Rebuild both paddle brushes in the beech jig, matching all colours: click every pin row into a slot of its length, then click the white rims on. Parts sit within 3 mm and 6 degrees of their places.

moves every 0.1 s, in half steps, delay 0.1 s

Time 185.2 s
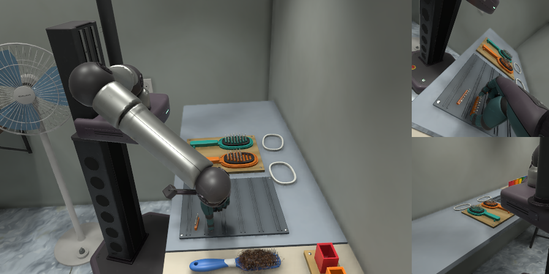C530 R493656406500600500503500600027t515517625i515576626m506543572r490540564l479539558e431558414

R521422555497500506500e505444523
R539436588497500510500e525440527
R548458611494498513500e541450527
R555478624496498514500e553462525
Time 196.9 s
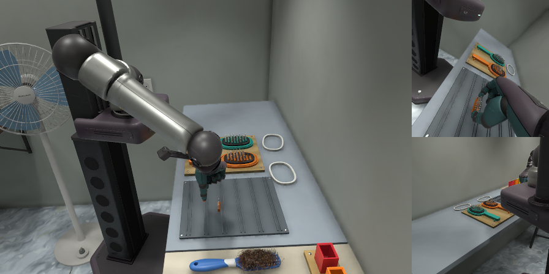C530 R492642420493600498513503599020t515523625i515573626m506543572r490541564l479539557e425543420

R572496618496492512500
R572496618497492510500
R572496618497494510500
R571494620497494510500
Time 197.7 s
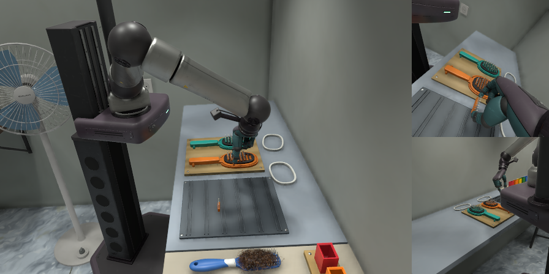C530 R516640459480598493504508600020t515523625i515573626m506543572r490541564l479539557e455540427

R566512613497494510500
R549534593
R530554568
R511560538e538544503
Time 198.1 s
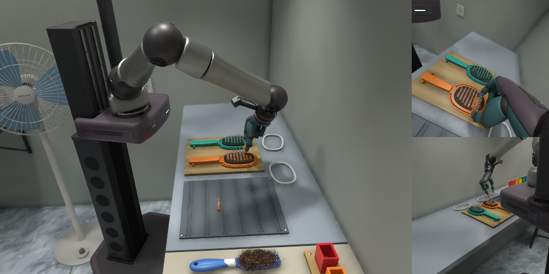C530 R526641476475596490500510599020t515523625i515573626m506543572r490541564l479539557e472544435

R500552516
R495532505
R496514501
hold
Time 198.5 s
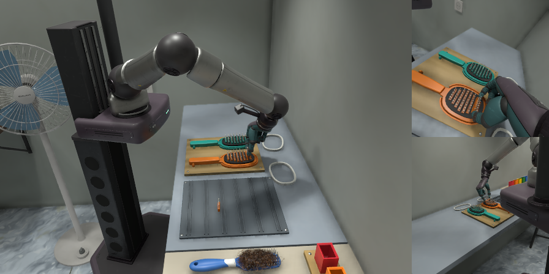C530 R529651483474596490500510599020t515523625i515573626m506543572r490541564l479539557e478550435

hold
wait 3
R498500498
hold
hold
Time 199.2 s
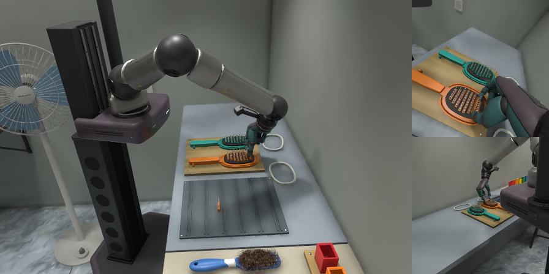C530 R528652483474596490500510599020t515523625i515573626m506543572r490541564l479539557e478550435

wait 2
R500500502500498500500
R502502502
R505504505
R505506507500500498500
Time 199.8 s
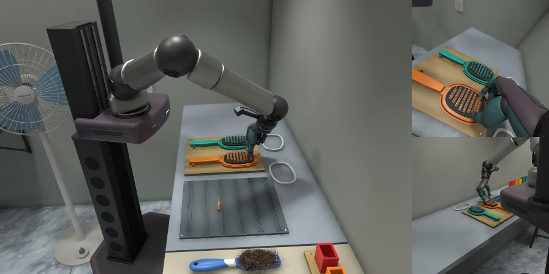C530 R529652483474596490499510599020t515523625i515573626m506543572r490541564l479539557e478550435

R498504504506500485500
R490504497512498471500
R481504491515498460500
R481506491515498460500
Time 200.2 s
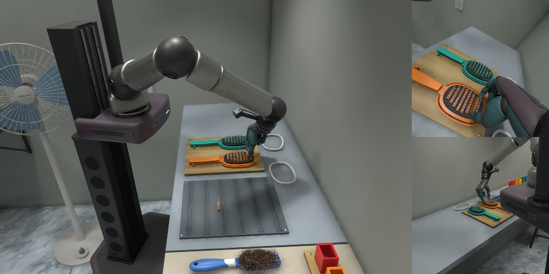C530 R529653484481598493499507600020t515523625i515573626m506543572r490541564l479539557e476551433

R486504496512500471500
R492502499506500485500
hold
hold
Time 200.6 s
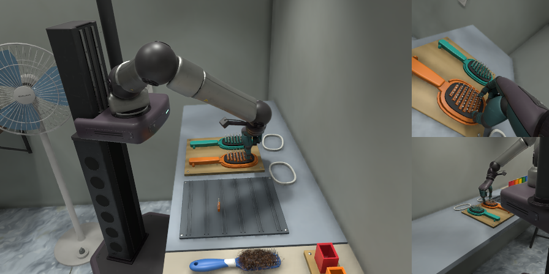C530 R528654483499600500499500600020t515523625i515573626m506543572r490541564l479539557e466552426

R498500500
hold
Rt501505499i501494499
R498502500t501510498i501489498m500500497r500500498l500501498
R498508500t501514497i501485497r500500497l500500498
R498516500m500500497l500500498
R498518500t501515497i502485497m500500497r500500497l500500498
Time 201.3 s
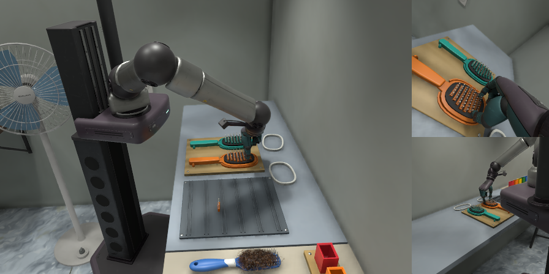C530 R528654483500600500499500600018t515524624i515572625m506544570r490541562l479540556e466552426

R498516500m500500497l501501498
Rm500500497r500500497l501501498
Rt501512498i501488498m500500497l500501498
Rt501507499i501493499m500501498r500501498
Rm500501500r499501500l499500500
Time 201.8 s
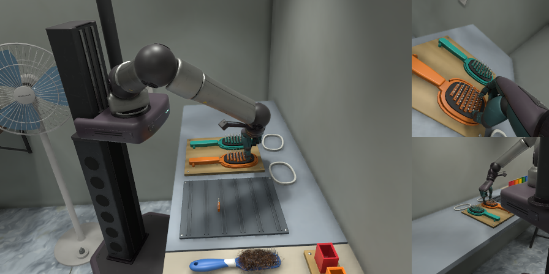C530 R528655483500600500499500600018t514524624i515571625m506544565r490541558l479541553e466553426

Rt501506499i501495499m500500501r500501501l500500501
R498506500t500502500i500498500r500500501
R498500500t500499500i500501500m500499500r500499500l501500500
R498496500t500497500i500503500
R498490500t500495500i500504500
R498472500
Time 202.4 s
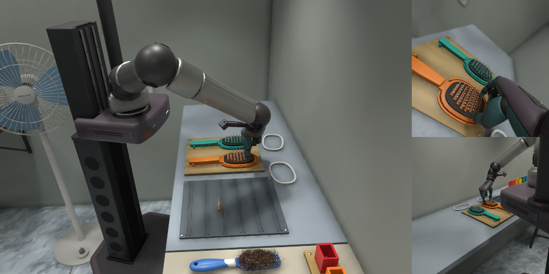C530 R528655483500600500499500600021t514522624i515574625m506544565r490541559l479541553e466553426

R495452493t500496500m500500501r500500501
R481444463i500499500m500500504r500500503l500499502
R465450431500502500500t500503500i500495500m500500509r500500507l500498507
R451468399500504500500
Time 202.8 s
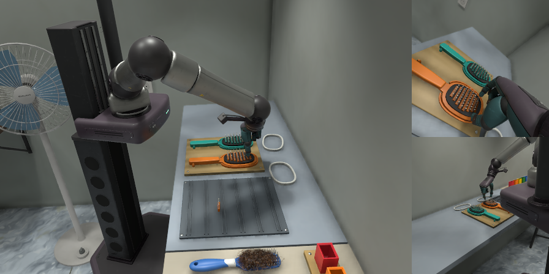C530 R526648480500600499499501600026t514518624i515576625m506543568r490540560l478540554e463549426

R444484384500504500500t501504500i501498500
R443496380500504500500t501509498i501494499m500501500r499500500l501500500
R443500378500504500500t500503500i500497500m500501500r500500501l501500500
R441502377500504500500t500507499i500493499m500500498r500500499l500501498
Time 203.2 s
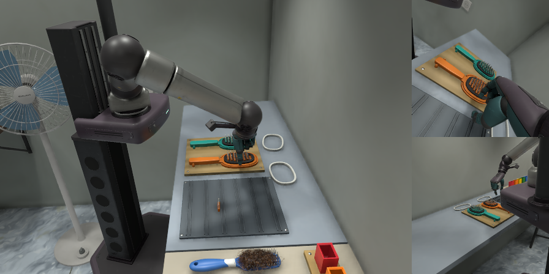C530 R517645460500600500502500600016t515525624i516570625m506544573r490540565l479539559e449546422

R441504376500504500500t500496501i500502501m500500501r500500501l500500501
R441506377500504500500
R443506380500504502500i499504501e443518485
R448510390500504502500
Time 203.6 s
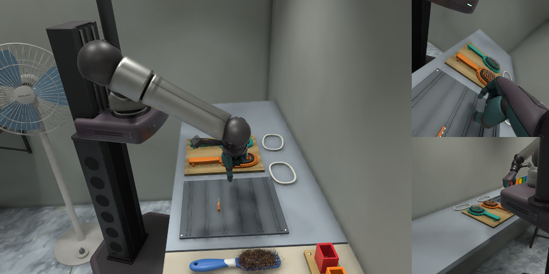C530 R508646439500600500504500600018t515524624i516570626m506544574r490540566l479539560e437548419

R454516405
R466524433498502500500
R479528459
R490520483
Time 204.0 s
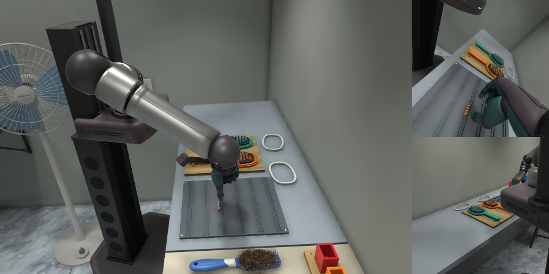C530 R501649424500600500506500600020t515523625i515571626m506544574r490540566l479539560e431552416

hold
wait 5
R498498504
hold
hold
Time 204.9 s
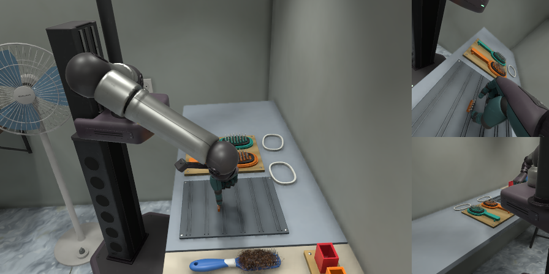C530 R500651423500600500506500600020t515523625i515571626m506544574r490540566l479539560e430553416

hold
R496516503
R494530503t500501500i500498500
R494538503
R496532501
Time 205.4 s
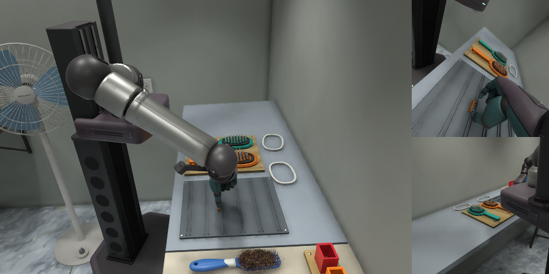C530 R499653423500600500506500600020t515523625i515571626m506544574r490540566l479539560e430554415

R498520502t500501500
R498510502500500500500
hold
Rt500505500i500494500
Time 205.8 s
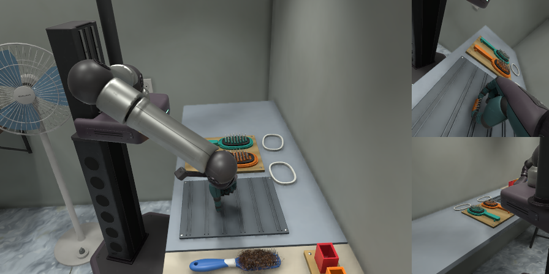C530 R499658423500600500506500600018t515524625i515570626m506544574r490540566l479539560e431557414

hold
Rt500505500i501493500
Rt500502499i501496499l500500499
Ri500497499m500500499r500500499
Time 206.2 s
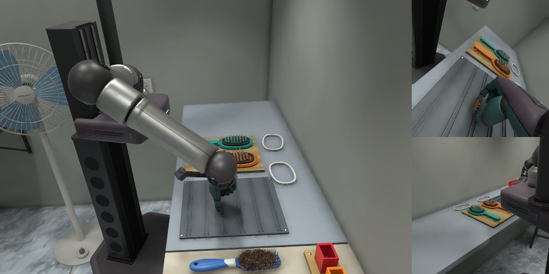C530 R499658423500600500506500600013t515526625i515566626m506544574r490540566l479539560e431557414

Rr500500498l500500498
Rm500500498
hold
hold
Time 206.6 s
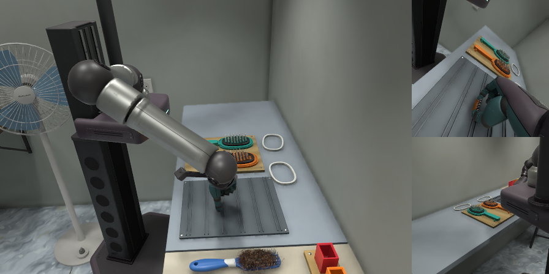C530 R499658423500600500506500600014t515526624i515566626m506544572r490540564l478539558e431557414

R500476502
R501450506
R509422521499500504500
R521410541497498508500
R541424572496498512500
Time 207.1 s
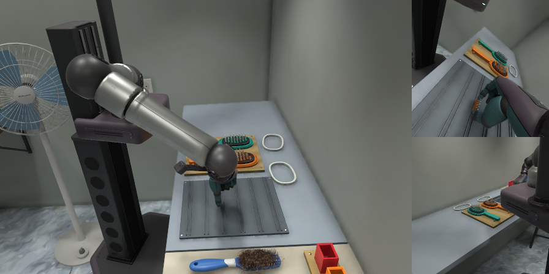C530 R499651424499600500506500600014t515526624i515566626m506544572r490540564l478539558e430553416

R556448598494496515500e561460526
R566474617494496515500
R569486624494496515500
R569492624496498516500
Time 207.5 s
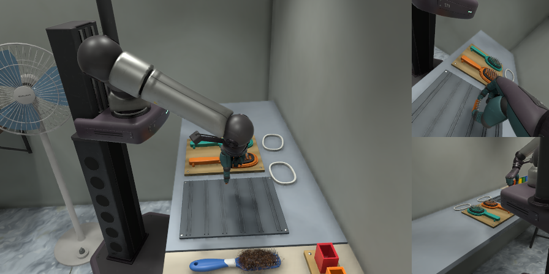C530 R508641438492600497504504600014t515526624i515566626m506544572r490540564l478539558e439545420

R569494624496498516500
R569494624494498515500
R569496624494496515500
R567500624494496513500
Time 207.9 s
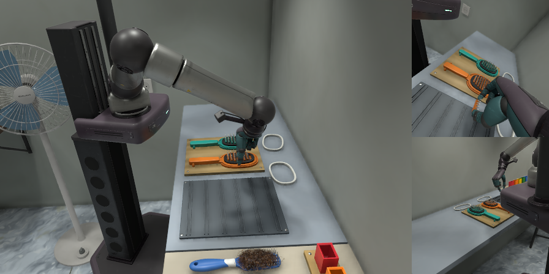C530 R519640458482598494502507600014t515526624i515566626m506544572r490540564l478539558e456543426

R563510619494496513500
R548534599
R529556572
R511562540
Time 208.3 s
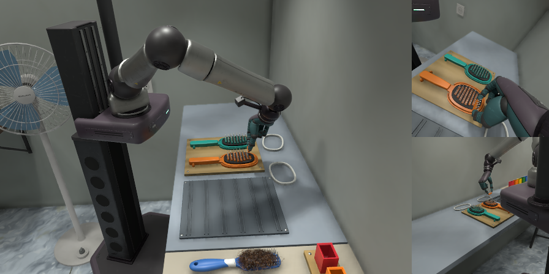C530 R530642478474596490499511599014t515526624i515566626m506544572r490540564l478539558e474546435

R500552518
R495532505
hold
R498504500500500500500
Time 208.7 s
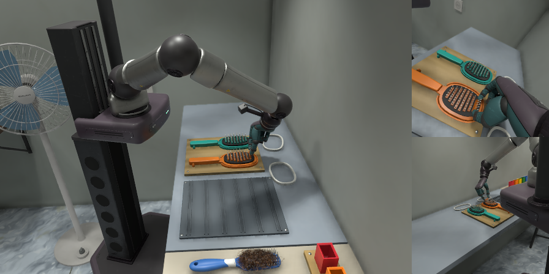C530 R531651483474596489499511599014t515526624i515566626m506544572r490540564l478539558e479551436

R498500500
hold
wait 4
R498498498
hold
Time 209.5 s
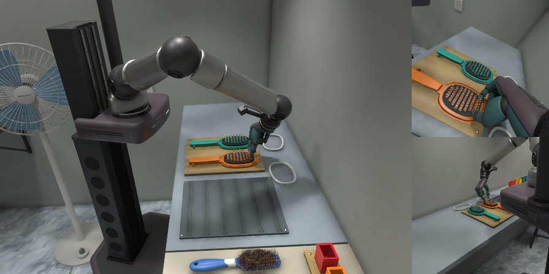C530 R531652483474596489499511599014t515526624i515566626m506544572r490540564l478539558e479551436

hold
hold
R501502504
R503506508
R505508511
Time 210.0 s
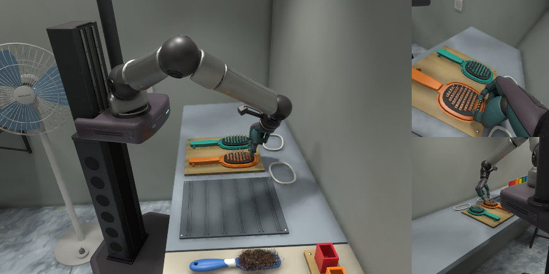C530 R531652483474596489499511599014t515526624i515566626m506544572r490540564l478539558e479551436

R505508509500500498500
R498504504506500485500
R490502497512498471500e451506457
R483502494517498460500
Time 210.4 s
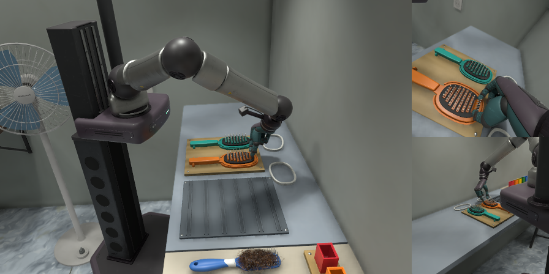C530 R532653484476596490499510599014t515526624i515566626m506544572r490540564l478539558e480552436

R481504491518498458500
R487504494512500469500
R494502497506500483500
R498500500
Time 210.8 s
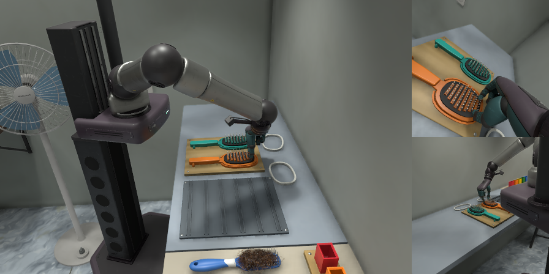C530 R530654483497600499499501600014t515526624i515566626m506544572r490540564l478539558e468554427

hold
hold
Rt500504500i501496499
Rt500509499i501491498m500500499r500500499l501501499
